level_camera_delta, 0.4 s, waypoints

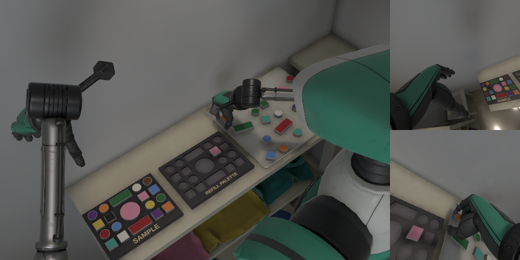R 10 1040 903, -6 100 -3, -51 0 86, 20, tips 15 22 124, 15 72 125, 6 43 73, -10 40 64, -22 40 57. L -294 627 506, 0 100 0, 75 0 -67, 96, tips 15 12 123, 21 -106 124, 4 -106 125, -13 -107 122, -28 -104 102. Base. Camera 1096, -5 77 64, 100 7 0

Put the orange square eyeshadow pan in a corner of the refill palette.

R509517533504506494499t500500500i500499500m500500501r500500501l501500502 L500500500 B500500500
